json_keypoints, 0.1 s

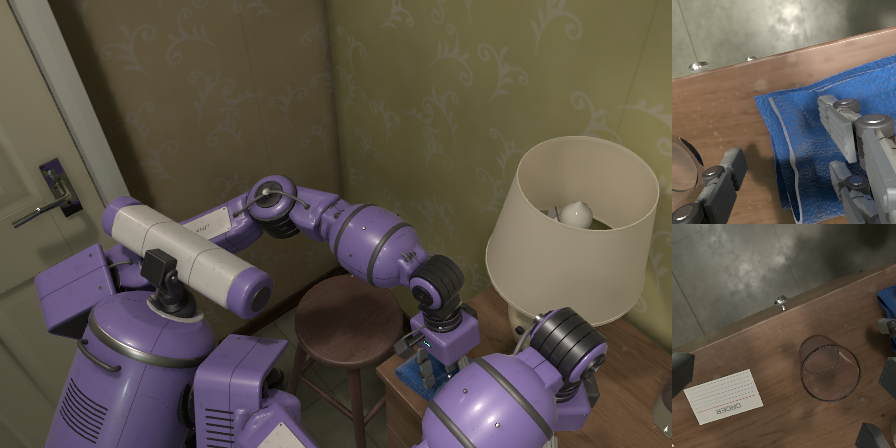R 333 -590 1004, -3 4 -100, 77 64 0, 128. L 425 -421 846, -6 -23 -97, 25 94 -24, 65. Camera -132 -687 1947, 50 46 -74, 62 -78 -7
{"right": {"points": [336.8, -594.5, 1123.7, 276.2, -636.7, 1003.6, 390.4, -542.7, 1004.1]}, "left": {"points": [431.8, -393.1, 962.9, 435.2, -381.0, 836.3, 413.8, -460.3, 856.4]}}

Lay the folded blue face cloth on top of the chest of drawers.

{"right": {"points": [336.6, -594.9, 1123.7, 276.0, -637.0, 1003.5, 390.3, -543.0, 1004.1]}, "left": {"points": [427.3, -391.9, 990.1, 432.4, -374.4, 861.5, 407.5, -467.1, 886.1]}}
